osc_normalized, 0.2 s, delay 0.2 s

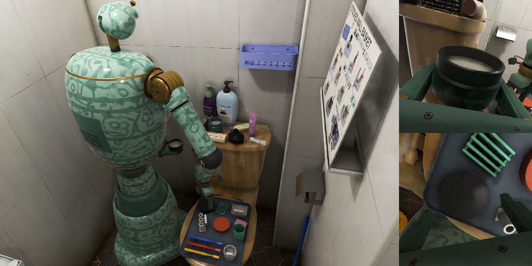R 168 -302 68, 0 -1 -100, -54 -84 1, 99. L 279 -42 235, 46 -89 0, -89 -46 -1, 82. Base. Camera -608 -885 1228, 64 49 -60, 56 -83 -7

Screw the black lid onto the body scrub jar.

[0.000, 0.000, -0.106, 0.000, 0.000, 0.000, -0.81, 0.000, 0.000, 0.000, 0.000, 0.000, 0.000, -0.31, 0.000, 0.000, 0.000]
